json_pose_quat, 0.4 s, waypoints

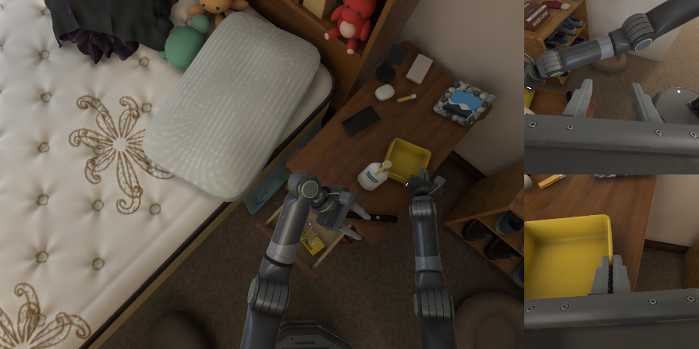R 816 -429 -16, 75 -36 -56, -44 -90 0, 3. L 598 -101 273, -44 -75 -50, -87 50 0, 50. Camera 493 162 1216, 26 -1 -97, -3 -100 0
{"right": {"position": [0.816, -0.429, -0.016], "rotation": [0.106, 0.860, -0.199, 0.458], "gripper": 0.003}, "left": {"position": [0.598, -0.101, 0.273], "rotation": [0.435, 0.433, -0.749, 0.250], "gripper": 0.050}}

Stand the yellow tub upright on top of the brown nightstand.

{"right": {"position": [0.816, -0.429, -0.019], "rotation": [0.106, 0.860, -0.199, 0.457], "gripper": 0.032}, "left": {"position": [0.599, -0.101, 0.273]}}
